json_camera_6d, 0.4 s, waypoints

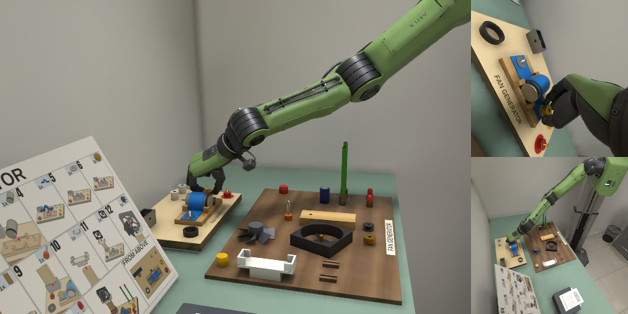R -69 84 1088, 3 70 72, -100 3 1, 19, tips 14 29 125, 24 64 126, 6 63 126, -10 40 66. Base. Camera 428, -3 -96 -27
{"arm": {"position": [-0.069, 0.084, 1.088], "rotation": [0.014, 0.717, -0.697, -0.999, 0.030, 0.011], "gripper": 0.019, "thumb": [0.014, 0.029, 0.125], "index": [0.024, 0.064, 0.126], "middle": [0.006, 0.063, 0.126], "ring": [-0.010, 0.040, 0.066]}, "base": [0.000, 0.000, 0.000]}

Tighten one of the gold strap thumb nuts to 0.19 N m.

{"arm": {"position": [-0.069, 0.084, 1.088], "rotation": [-0.304, 0.604, -0.737, -0.940, -0.065, 0.334], "gripper": 0.001, "thumb": [0.018, 0.053, 0.116], "index": [0.022, 0.051, 0.122], "middle": [0.005, 0.052, 0.121], "ring": [-0.010, 0.040, 0.063]}, "base": [0.000, 0.000, 0.000]}
